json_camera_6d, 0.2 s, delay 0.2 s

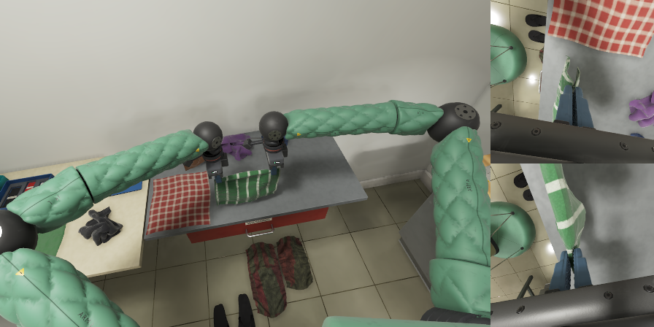R 102 24 907, 8 65 75, -12 -74 66, 7. L -96 54 902, 7 65 76, -13 -75 65, 3. Base. Camera 1645, -7 -65 -75
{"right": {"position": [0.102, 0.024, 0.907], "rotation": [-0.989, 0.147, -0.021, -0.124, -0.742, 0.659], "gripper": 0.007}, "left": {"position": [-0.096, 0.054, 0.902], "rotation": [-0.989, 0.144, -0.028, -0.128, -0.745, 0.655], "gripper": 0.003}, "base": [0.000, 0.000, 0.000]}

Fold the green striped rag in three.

{"right": {"position": [0.104, 0.034, 0.872], "rotation": [-0.989, 0.147, -0.019, -0.123, -0.741, 0.660], "gripper": 0.005}, "left": {"position": [-0.094, 0.063, 0.868], "rotation": [-0.989, 0.145, -0.029, -0.128, -0.744, 0.656], "gripper": 0.000}, "base": [0.000, 0.000, 0.000]}
